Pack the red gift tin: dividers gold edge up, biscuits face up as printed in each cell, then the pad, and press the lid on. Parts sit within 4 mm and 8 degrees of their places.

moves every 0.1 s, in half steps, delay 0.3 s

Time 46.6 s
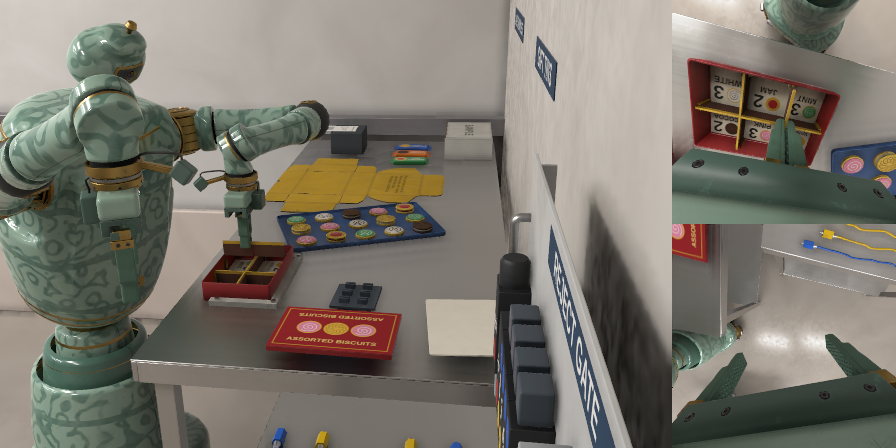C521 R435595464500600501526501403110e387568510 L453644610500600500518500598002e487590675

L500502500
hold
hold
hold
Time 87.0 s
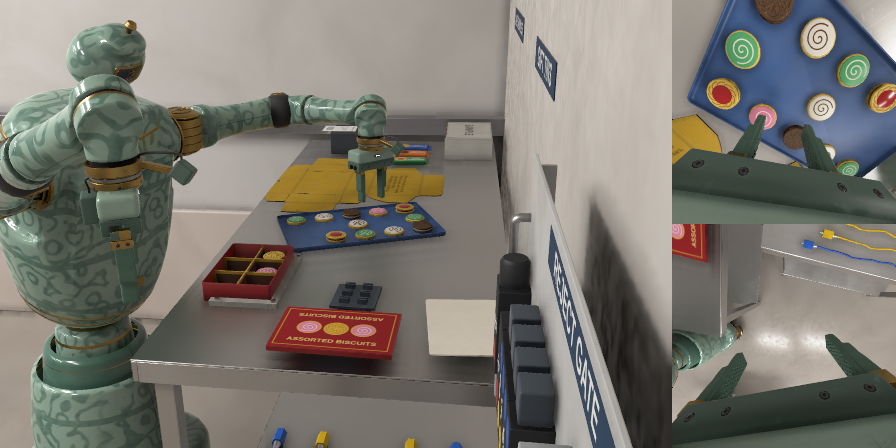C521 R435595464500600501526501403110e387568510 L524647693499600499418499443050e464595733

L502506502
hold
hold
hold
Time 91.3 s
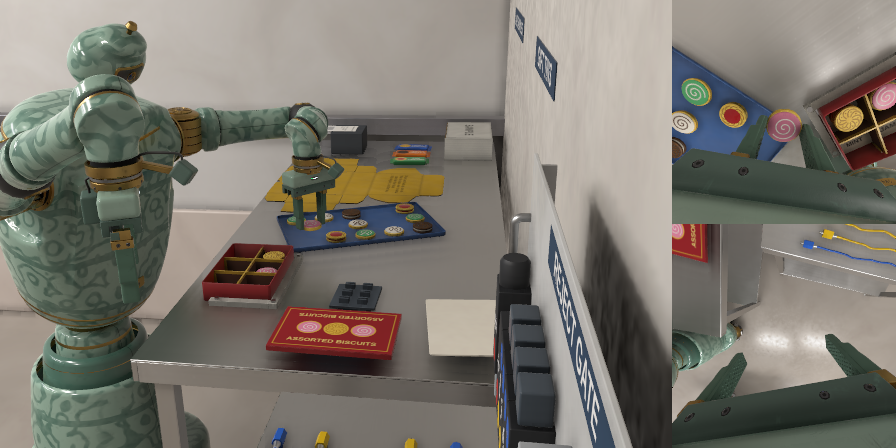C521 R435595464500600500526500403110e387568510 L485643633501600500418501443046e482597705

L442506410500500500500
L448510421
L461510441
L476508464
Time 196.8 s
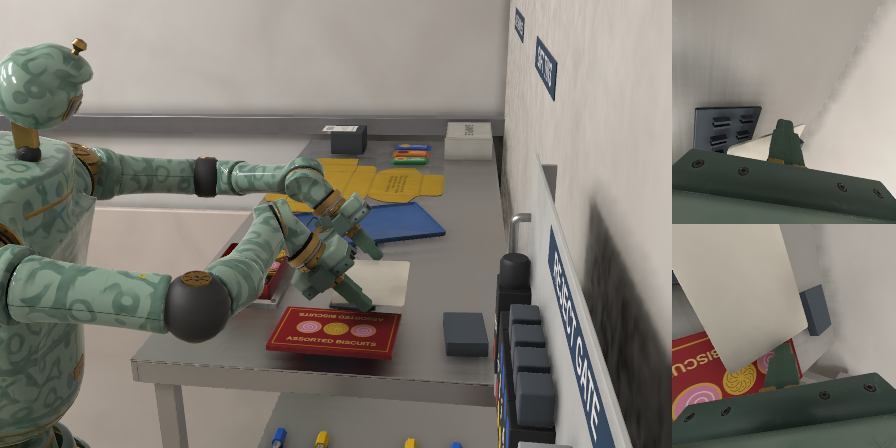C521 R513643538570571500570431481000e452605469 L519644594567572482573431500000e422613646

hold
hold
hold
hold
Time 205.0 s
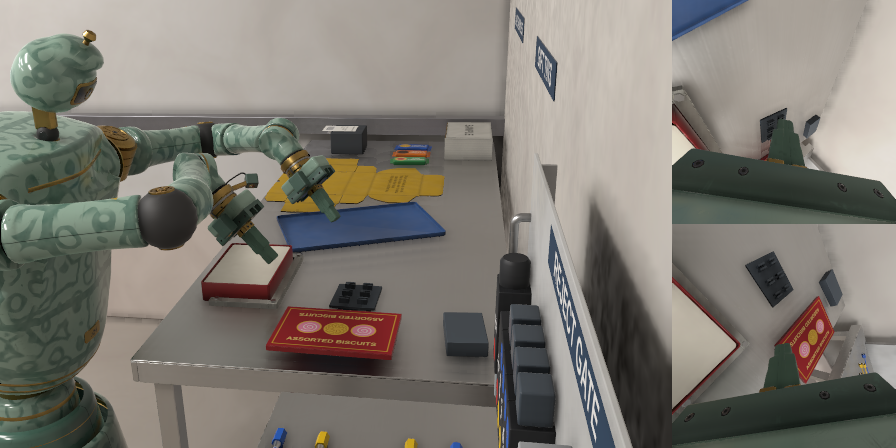C521 R472632565565571474558431456000e438588507 L501632617555571456567431473000e421604692

R538512420511484530500 L506512411509494531500
R538512420511484530500e476552427 L506512411509494531500
R536512421510482529500 L506512413511492530500
R536514421512482528500 L506512413511492530500
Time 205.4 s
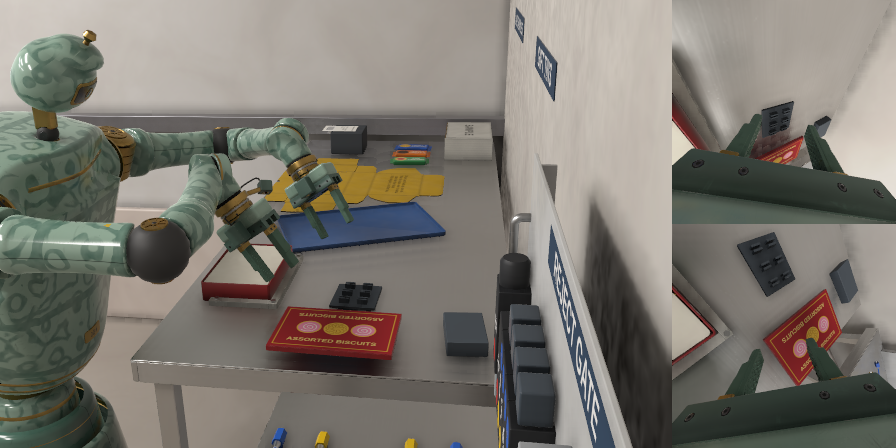C521 R478635553554582483571444458060e437598491 L503635604544581461578444473060e435606681

R534512421512482528500 L506510411510492529500
R535512423512482528500 L507510409510492529500
R535514425514482526500 L507512410512492528500
R533516425516482525500 L508516412512492526500
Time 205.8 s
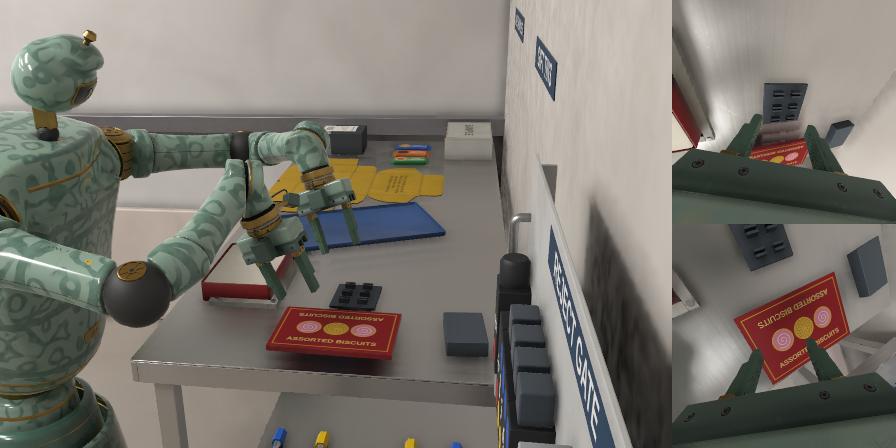C521 R486638536536593497587465464060e432607478 L504638585526591469590466474060e450603661

R530518430513484524500 L507518419511492524500
R524518442510486520500 L508518431510492520500
R517516464507490513500 L505516456507494513500
R506514482 L502514479
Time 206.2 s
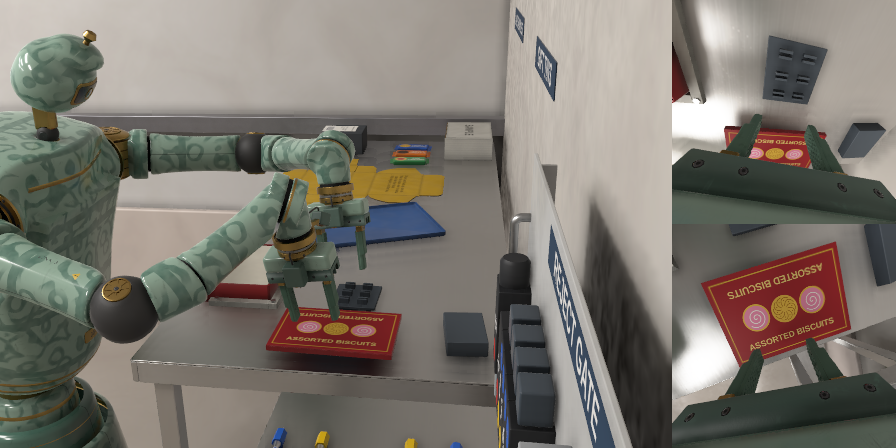C521 R493641519515598511596488474060e429609473 L505641565507597478597488477060e458599634

R501508496500500500500 L501506496
L500502500
hold
hold
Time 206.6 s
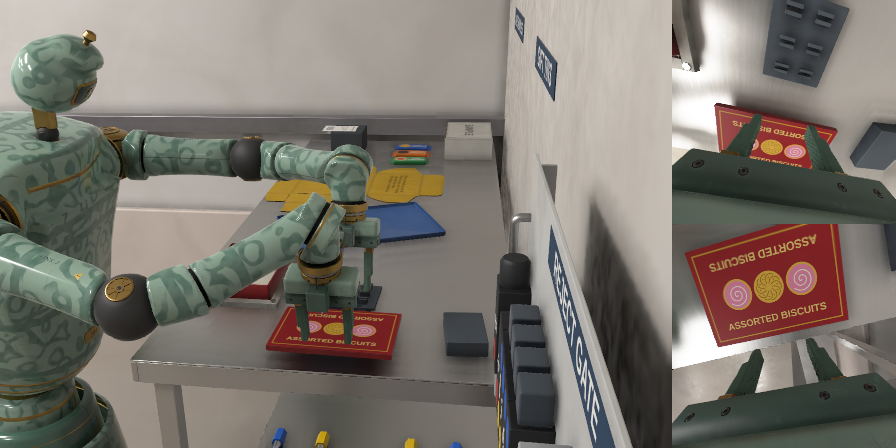C521 R497645510503598517598500480060e430609475 L506645555497599484598500481060e458596616

hold
hold
R495520503 L497520507
R491544504 L497542513498502502500
R493552504 L499550513
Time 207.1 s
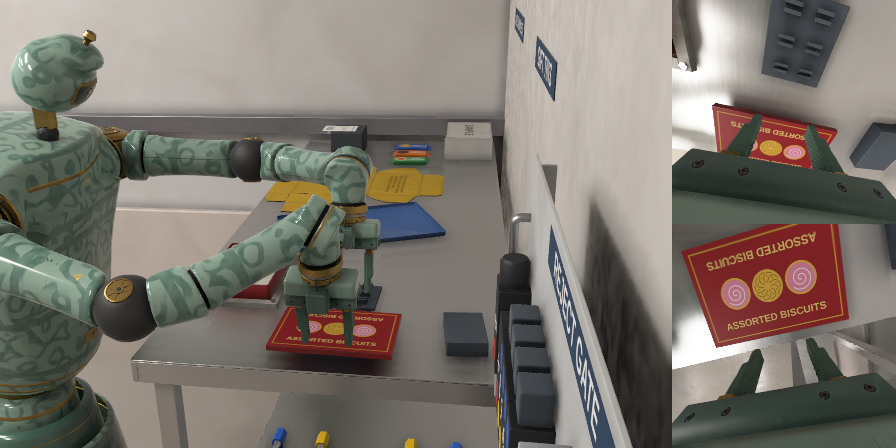C521 R497645510504598517598500480060e430609475 L506646555497599483598500481060e458597616

R496544501 L499544506
R498524502 L498524498
R499506504 L499508494
R500498508 L498498490
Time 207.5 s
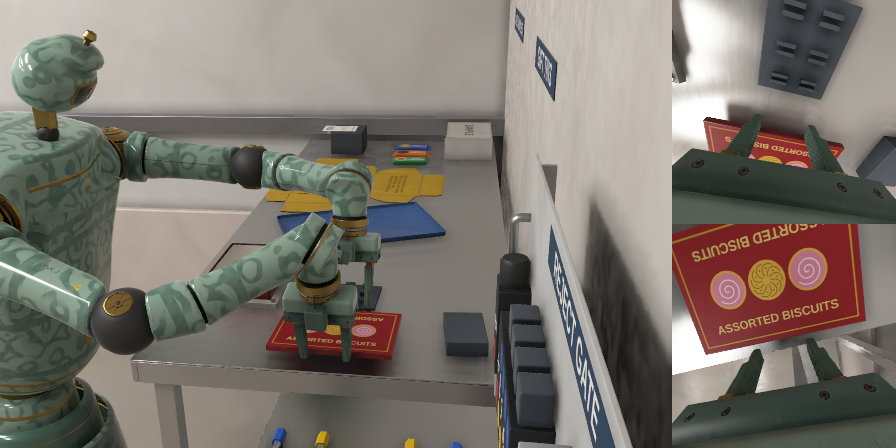C521 R496654511503598517598500480060e429614474 L506654557496598483598501480060e458601618

R501498512 L496496491
R503498512 L496496491
R502496510 L498496492
L499496494
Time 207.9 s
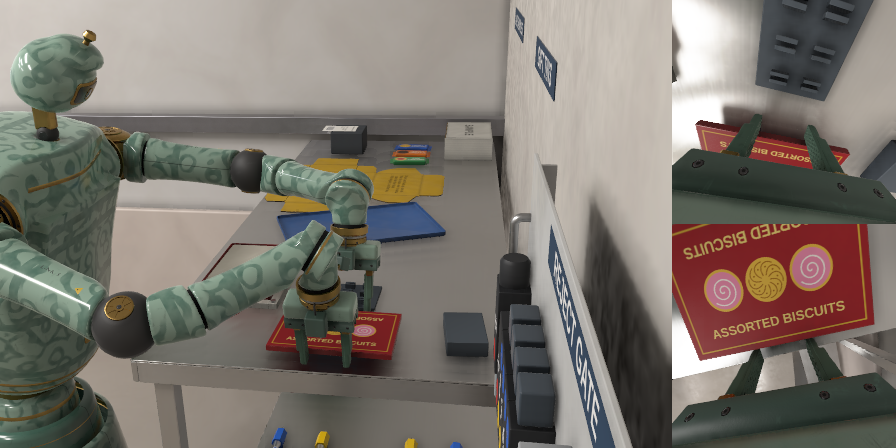C521 R496656512504598517598500480060e429616475 L506656555496598483598501480060e458603617

hold
hold
hold
R499498506 L497500495
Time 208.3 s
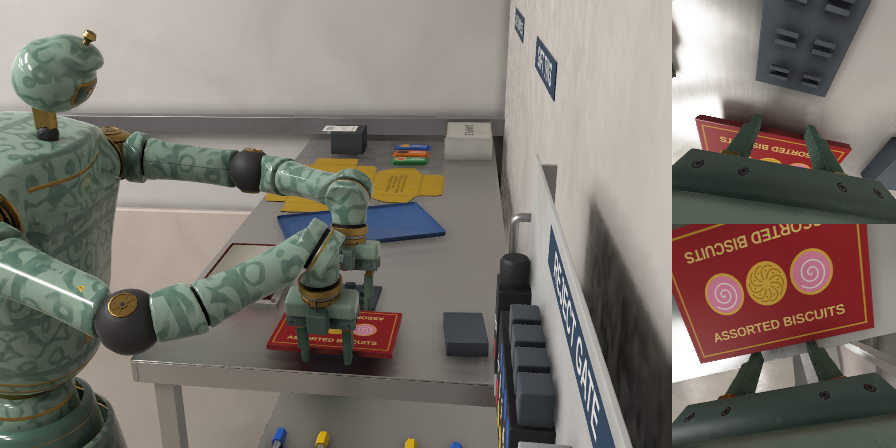C521 R497656513503599517598500480060e429615476 L506656554496598483598500480060e458603616

R500496508 L496498493
R500494508 L494496491
R498488509 L494490491
R498472511 L494474493
R498456511 L494458493
R498450511 L494452493
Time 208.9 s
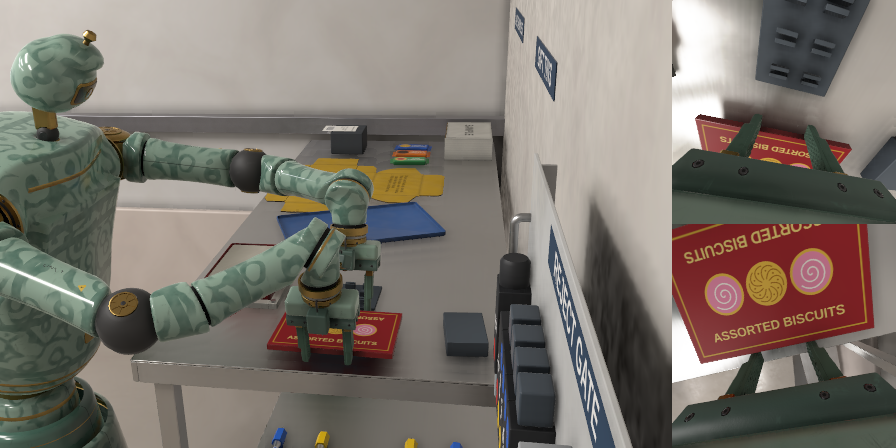C521 R497656513503599516598500480060e429615477 L506656554496599483598500480060e458602616

R500456508 L494456493
R500472508 L494472491
hold
hold
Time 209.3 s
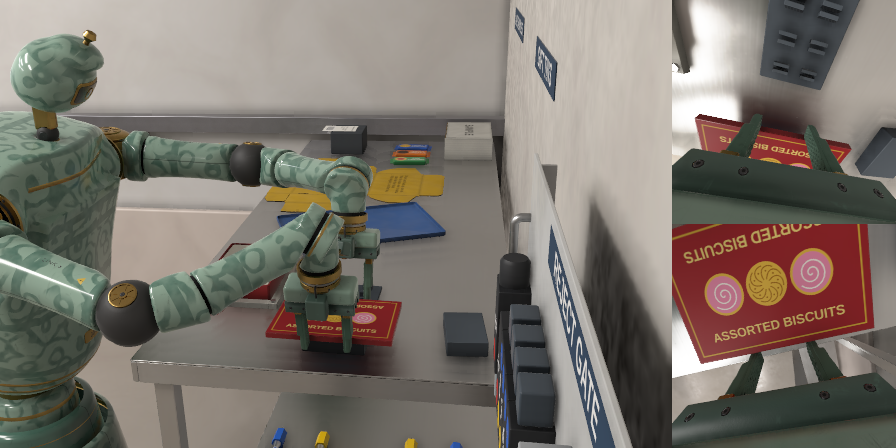C521 R497649513504599516598500480060e430611476 L506649554496599484598500480060e458598616

hold
R498496511
hold
hold
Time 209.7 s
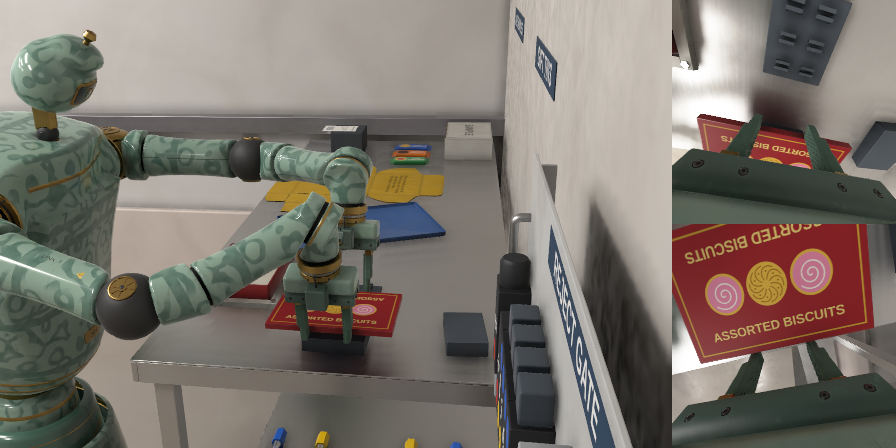C521 R497646513503599516598500480060e431609476 L506645554496599484598500480060e458596615

R489496517504506499500 L493498497498508500500
R475496526504516499500 L493498504498516500500
R460498535502526500500e488514480 L493496508498526500500
R453498541502532502500 L494496509498534500500
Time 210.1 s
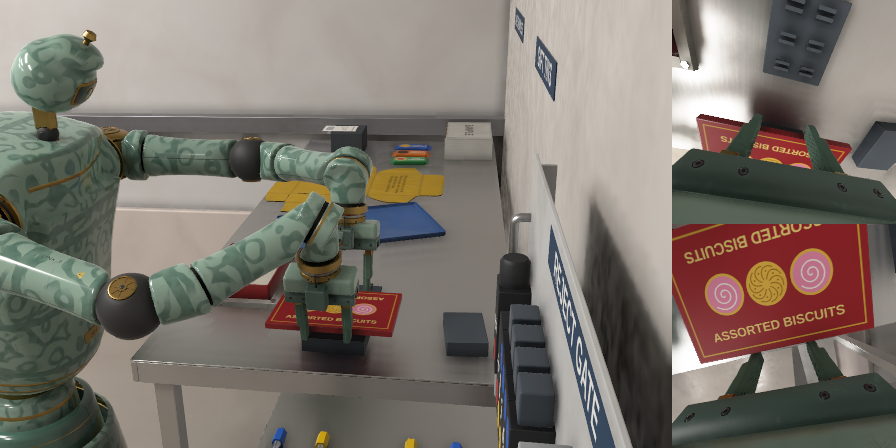C521 R497646513504599516598500479060e431609476 L506645554496599484598500479060e458596615

R450496543504536501500 L493498508496538501500
R449496548504538499500 L491500508496538501500
R449496548504538499500 L491498506498538500500
R451496547504536501500 L491498504498538502500
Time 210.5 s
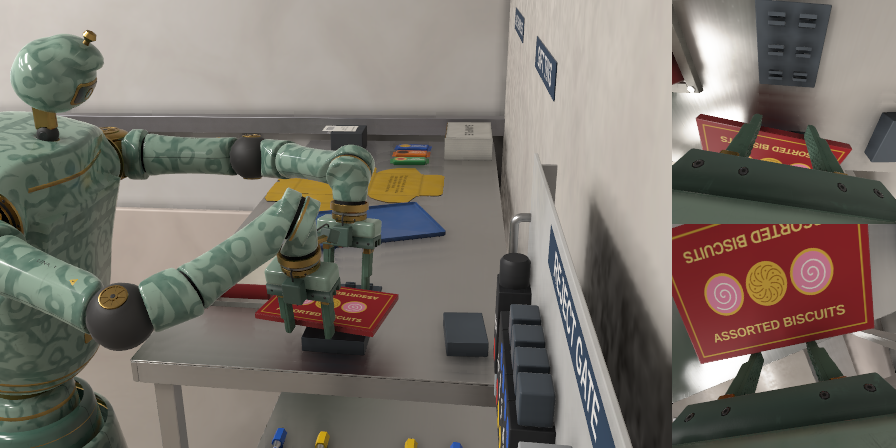C521 R489646519507599514592500460060e428611472 L506645557493599485592500460060e458595617

R460498541502532502500 L488498503498532502500
R469498535502524500500 L488498503498526502500
R481496525502514500500 L490498500498516502500
R492496512
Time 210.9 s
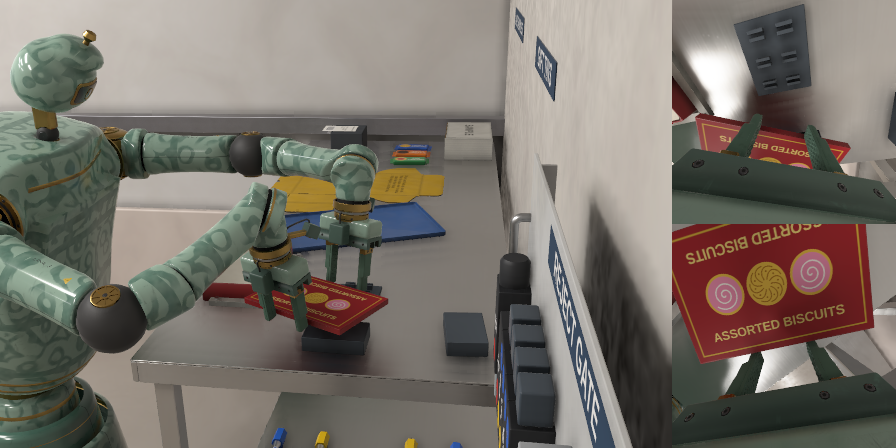C521 R478646528511599513578499437060e426610468 L505645560489599487578500437060e458594616

hold
hold
R490498519502510500500 L487500497498510500500
R477498534502520500500 L484500499498520500500
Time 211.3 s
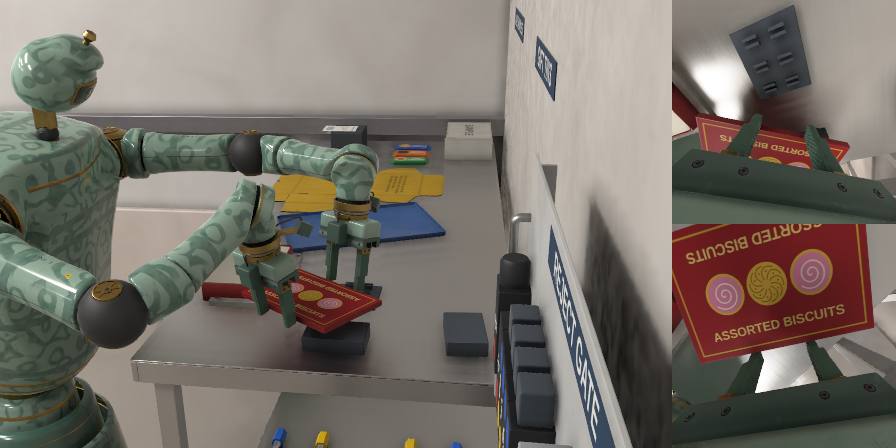C521 R475646531512599511572499430060e427608468 L504645560488599489572501430060e458593616

R469496546502528498500 L482498500498530502500
R463496549502534498500 L481498498499536504500
R464496551502538500500e516486525 L479500496499538504500
R464496553502538500500 L477500497498538502500
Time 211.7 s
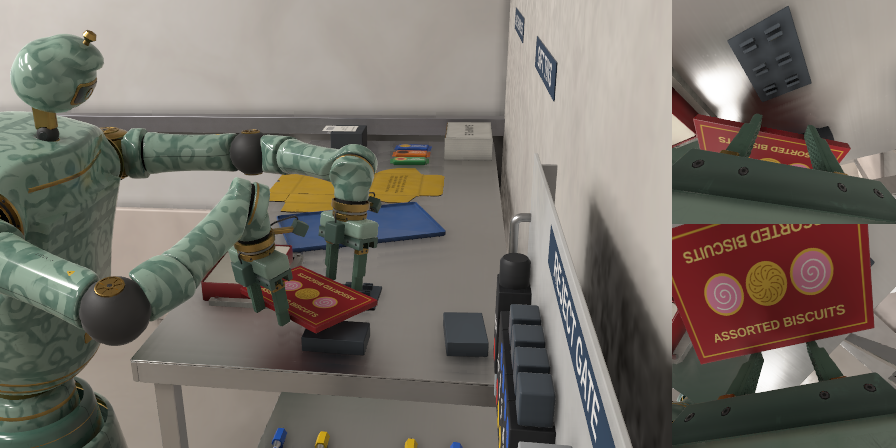C521 R472646535512599510565500424060e428607469 L504645561488599490565500424060e458593618

R467496554502538498500 L475498499497538503500
R470496551502536498500 L473498498497538505500
R477496544502530498500 L475500499499532504500
R482498532502522498500 L477500499500522502500
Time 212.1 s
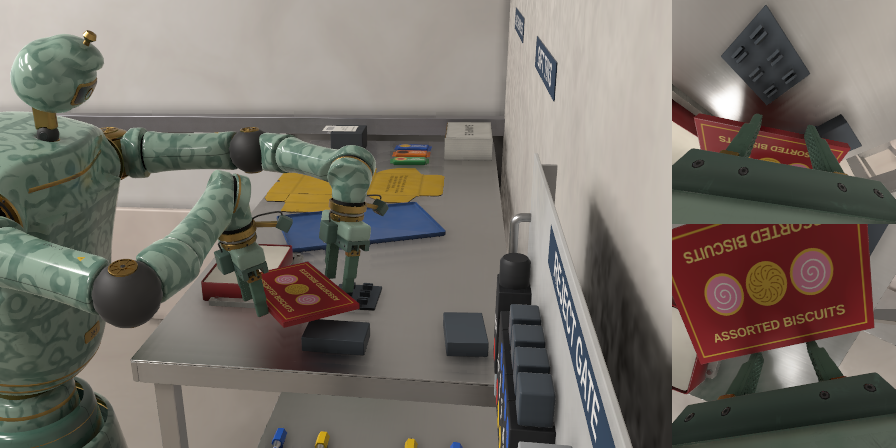C521 R464646545515599506542499409060e431603474 L501645562486599494542501409060e458592617

R492498518502512498500 L483500497498512502500
L487500499
R504496501
hold
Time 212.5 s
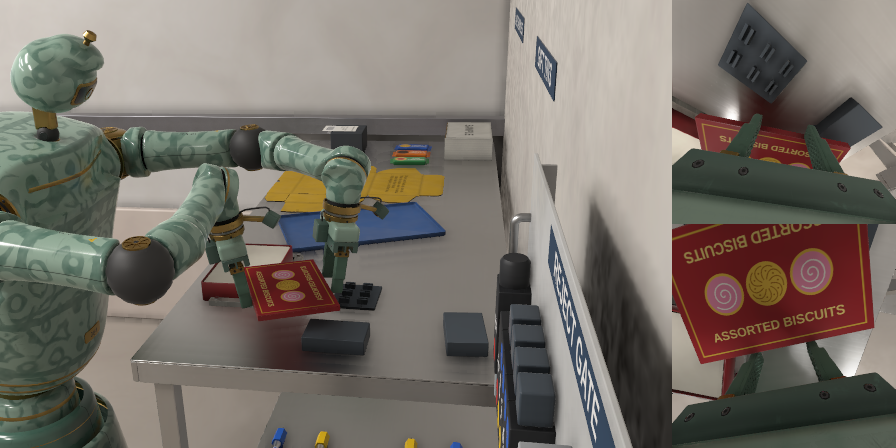C521 R459646553516599503523499403060e434598481 L498645562485599497523500403060e458591618

hold
B500500501
B499501503
B498502506
B496503508
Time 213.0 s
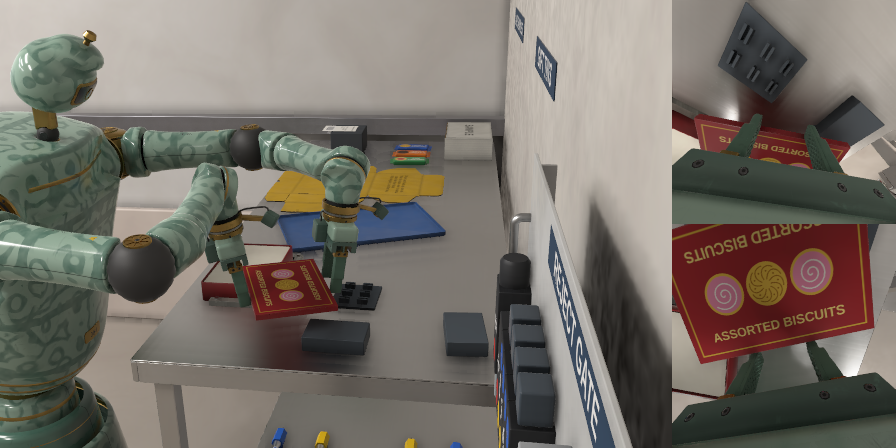C521 R458646554516599503522500403060e434598481 L498645562484599496523500403060e458591619

B496504511
L491498496 B495505512
B495505514
B494505515
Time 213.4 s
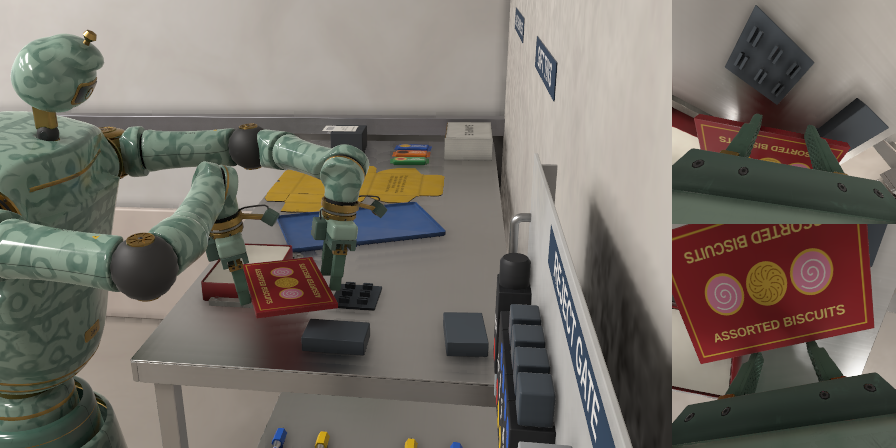C521 R458646556516599504524500403060e435598484 L498645565484599496524500403060e457591621

B494505516
B493506517
B493506517
B493506517
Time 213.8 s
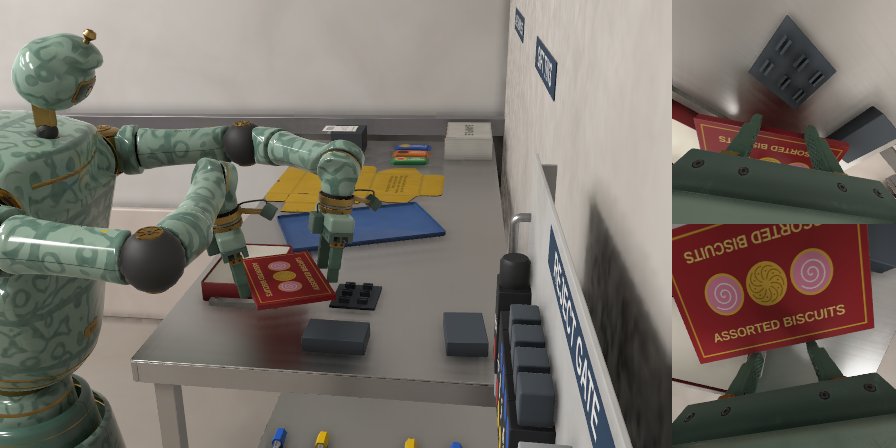C521 R457646563516599504528500404060e437598490 L496645574485599495528500404060e453591628

B494506517
B494506516
B494506515
B495505514
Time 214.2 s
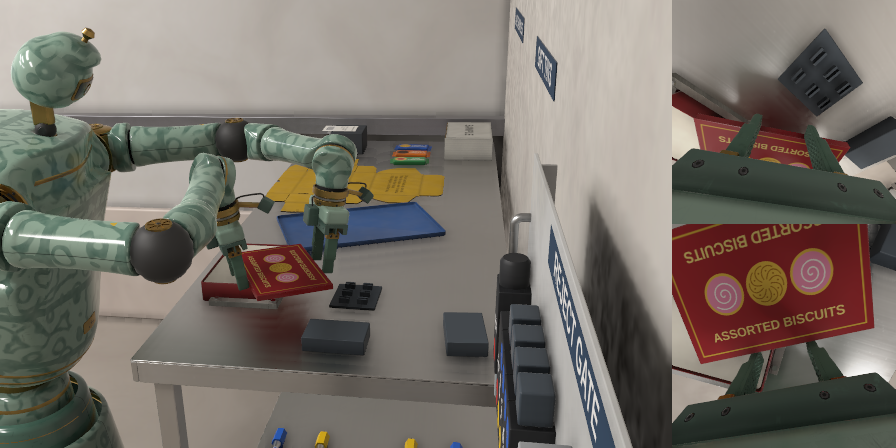C521 R454646572515599505533500405060e438598498 L493645585485599495533500406060e447591637

B496504512
B496503510
B496503508
B498502506
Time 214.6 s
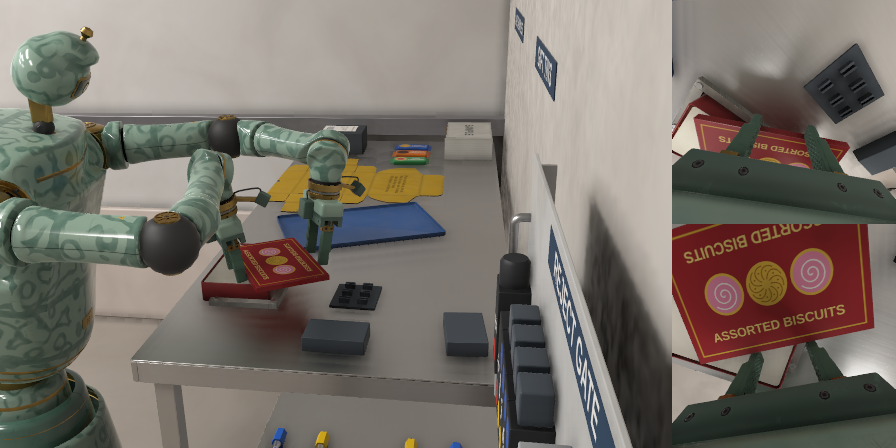C521 R452646580515599506537500407060e439598505 L490645595485599494537500407060e442591644

B499501503
hold
hold
hold
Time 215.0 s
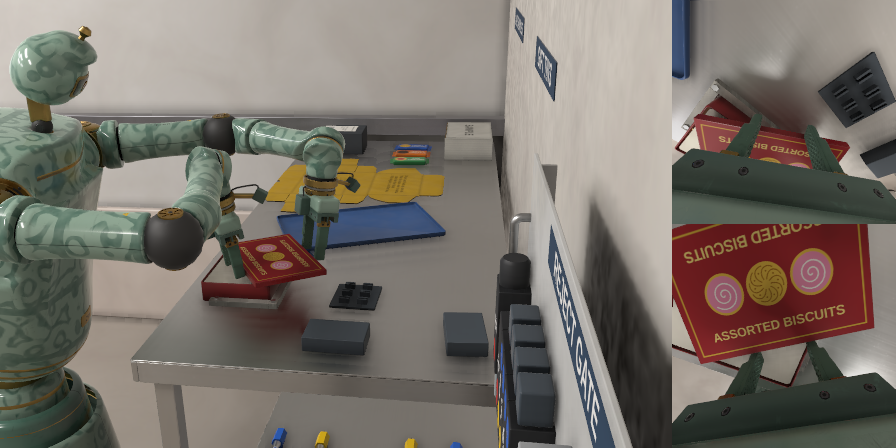C521 R451646584515599506539500408060e440598509 L488645600485599494539500408060e439591648

hold
R495498513502510498500 L483500496499510504500
R483498526502522498500 L474500493499522504500
R473496536500530498500 L467500491498530502500
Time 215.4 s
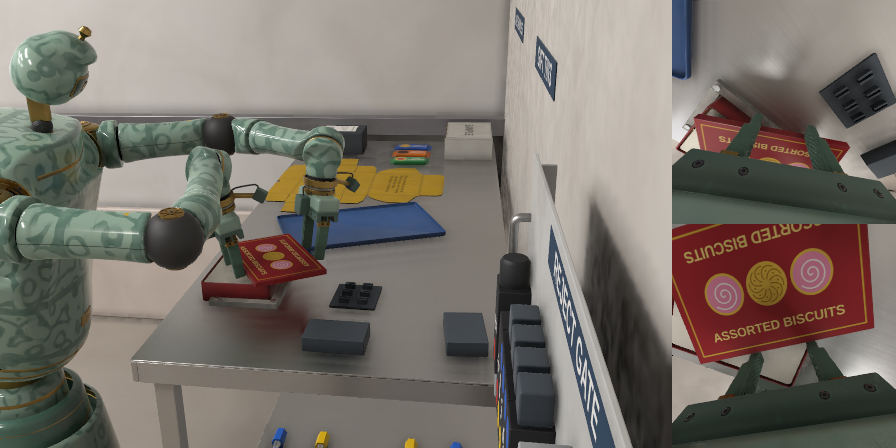C521 R451646585515599506539500408060e440598509 L488645600485599494539500408060e439591648

R472496541499536496500 L465500489500536502500
R472496543501540496500 L461500488501540504500
R473496545501540496500 L459500488499540506500
R473496545502538498500 L455500491499540506500
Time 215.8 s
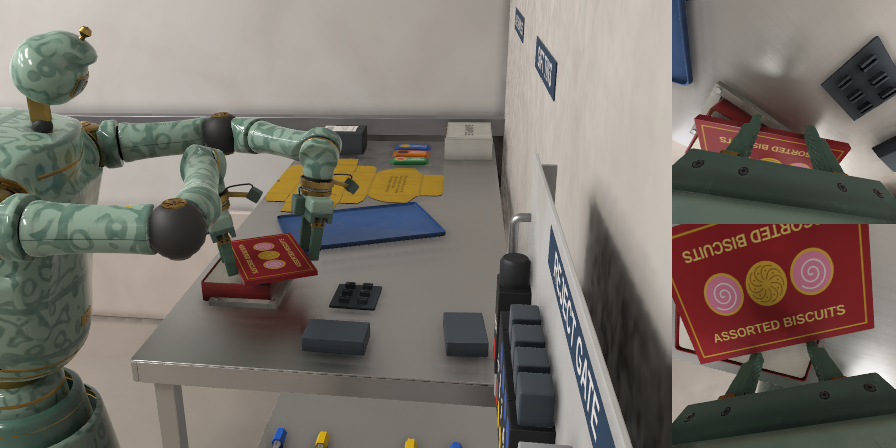C521 R446646589515599504527500404060e441594515 L485645599485599496527500404060e439590650

R476498542500536498500e494478557 L456500493499538504500
R484498532499530496500e493486544 L462500494499530504500
R494498522501520496500 L471502496501520504500
R502498510501510496500 L479502496501510504500
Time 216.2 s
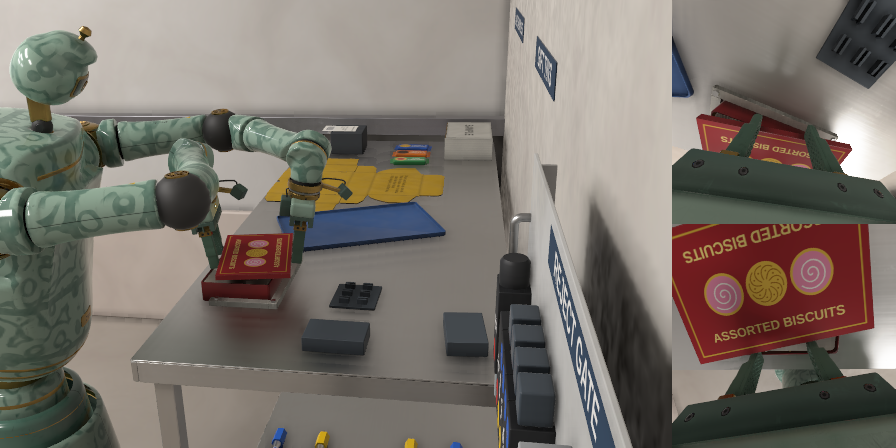C521 R439646599516599500499500400060e440587527 L479645598484599501499501400060e439588651

hold
hold
hold
hold
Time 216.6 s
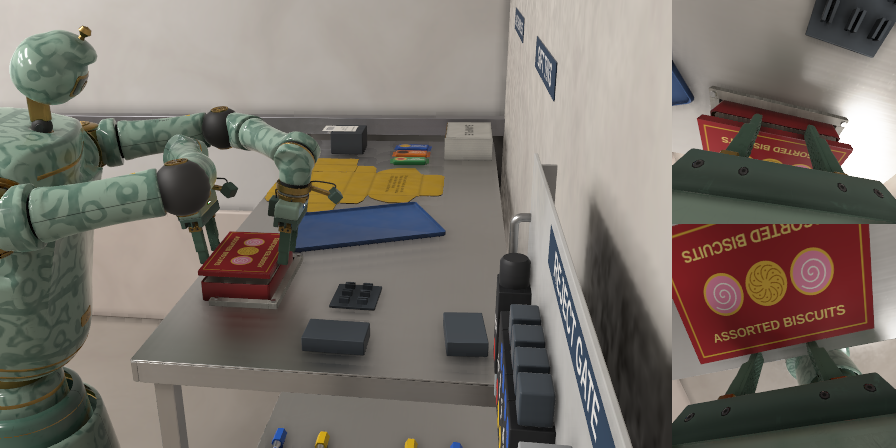C521 R435646604515599497483500401060e439585535 L475645597485599503483501401060e438588652

R509506502 L489508504
R509514504 L489516506
R509516504 L491518506
R510512500 L490516502
R510514498 L490516500
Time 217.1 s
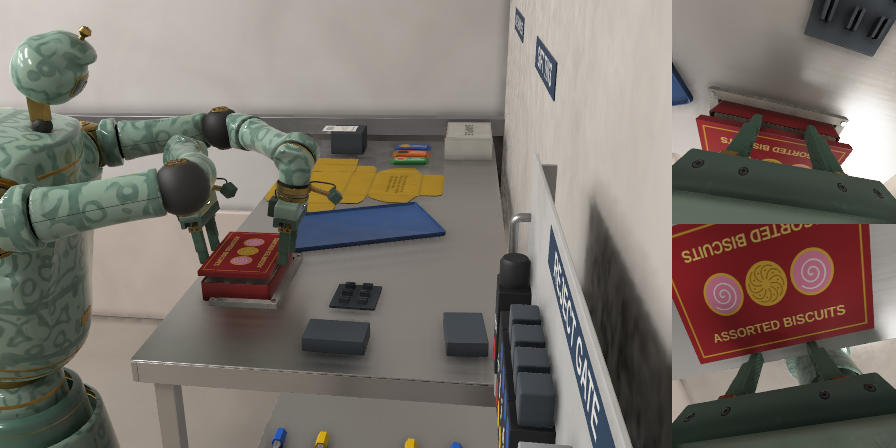C521 R435646604515599497483500401060e439586535 L475646597485599503483500401060e438588652

R509514496 L490518500
R510510498
L490506500
hold
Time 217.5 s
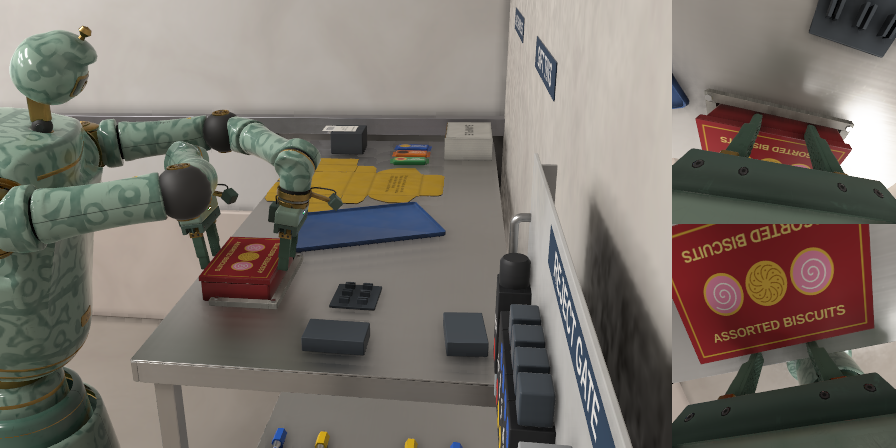C521 R435650605515599497483500401060e439588536 L475649597485599503483500401060e438590653

hold
R503498497 L494502499
R500500498 L498502498
R496498499 L504500499
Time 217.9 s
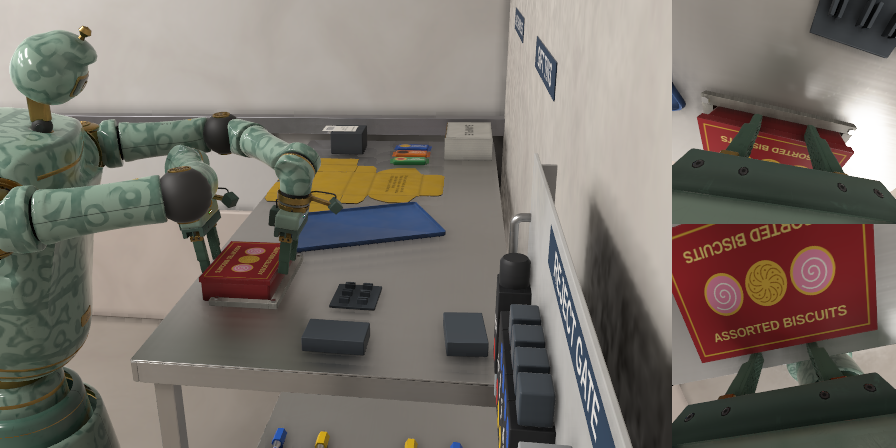C521 R435651605516599497483500401060e439589536 L475651598485599503483500401060e438591653

R492494502 L508494500500500502500
R492478502 L506478499
R496464501 L500464500
R511470496 L482472504
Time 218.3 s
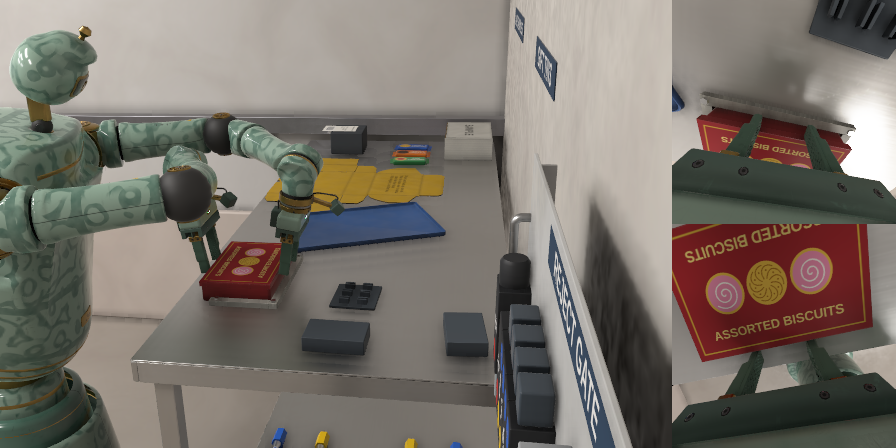C521 R435651605517599497483500401060e439589536 L475651597483598503483500401060e439591652

R529486494500498500500 L466492511500502500500
R537496492500496500500 L460504515
R533500493500496500500e505518485 L464508512
R520508496 L477512505
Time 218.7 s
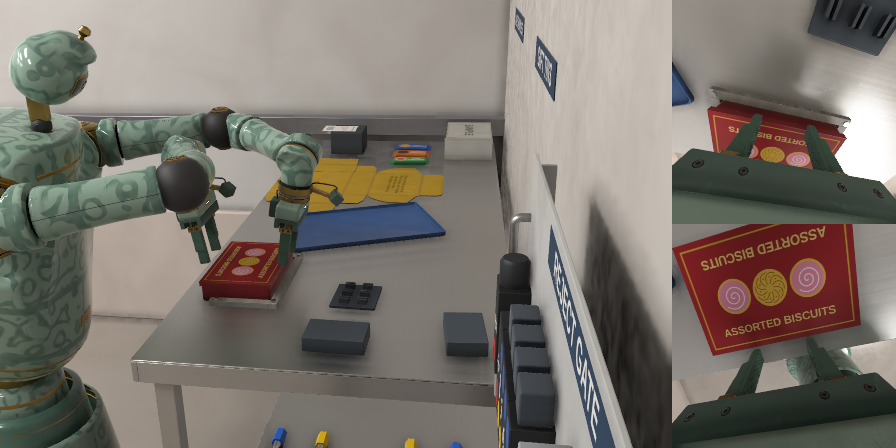C521 R435646605517598497483500401060e439584536 L475646597483598503483500402060e438588652

R506514499 L492516502
R500510500 L498510500
hold
hold
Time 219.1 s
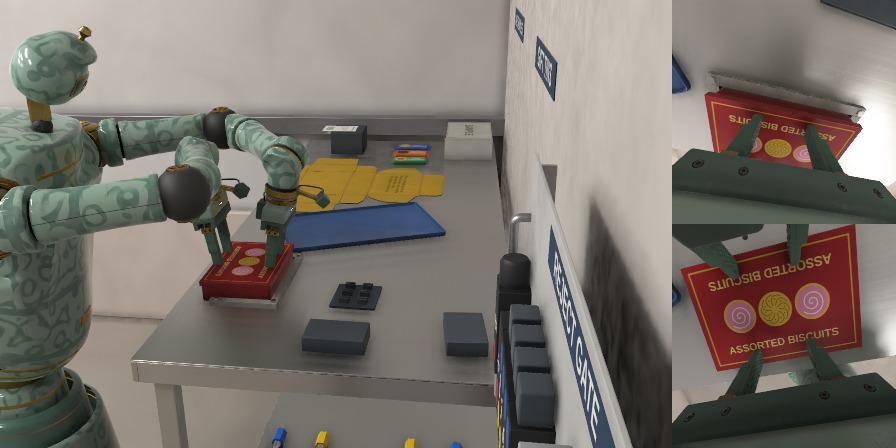C521 R442647603517598497485500401060e440587533 L468648600483599503482500402060e437589659

hold
hold
R500502500
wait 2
R500506502 L500508500
R500510500 L500512500
R500514500 L500514500
R500516500 L500516500
R500518500 L500518500
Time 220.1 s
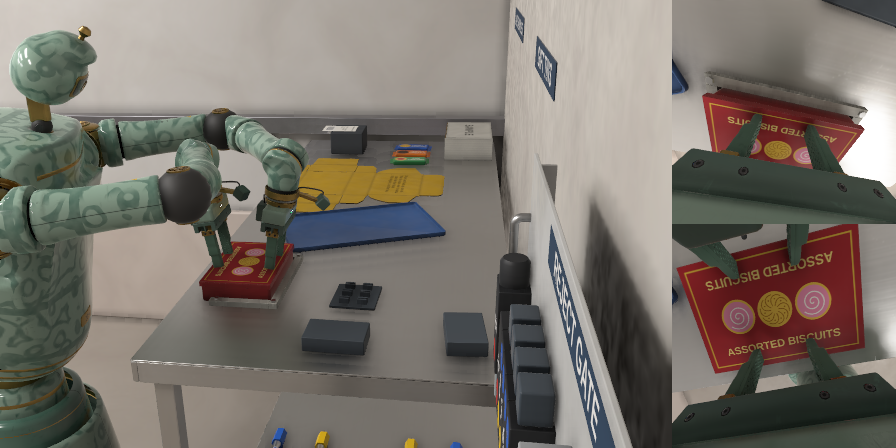C521 R442648603517598497485500401060e440588533 L468649600483599503482500402060e437590659

hold
hold
R498496500 L500496500
R496472501 L504472499
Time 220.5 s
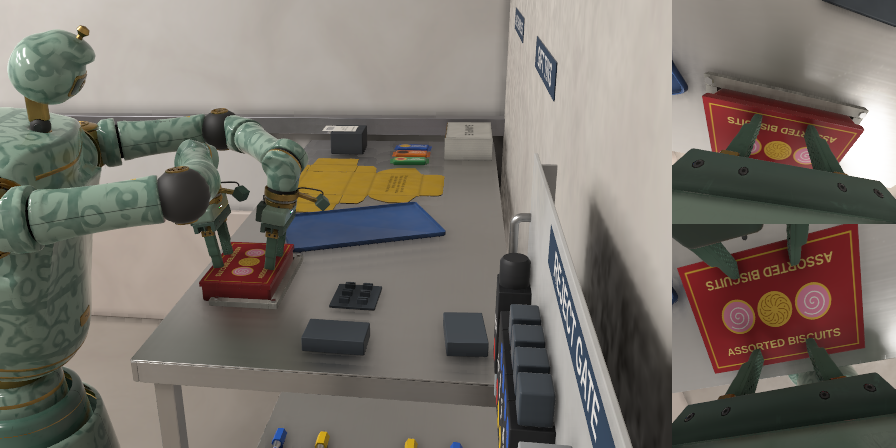C521 R442648603518598497485500401060e440589534 L468649600484599503482500402060e437590659

R484444501 L516442497
R466424503 L525422493
R454418506e486436509 L537416490
R452420506e482438512 L545418490
